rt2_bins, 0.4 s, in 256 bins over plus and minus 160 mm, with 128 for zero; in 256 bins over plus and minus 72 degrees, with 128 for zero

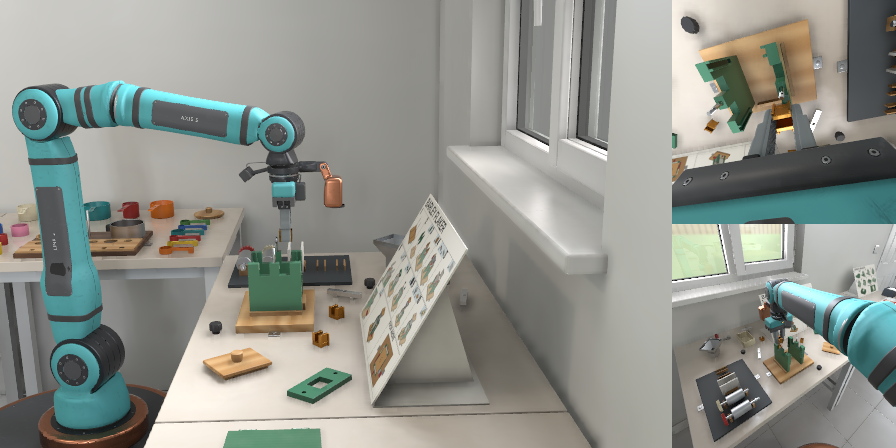R 572 16 158, 0 -1 -100, -26 97 -1, 20. Camera 1094 -1551 586, -25 94 -24, 97 25 -2

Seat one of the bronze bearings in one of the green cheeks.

0 128 128 126 128 128 128 255
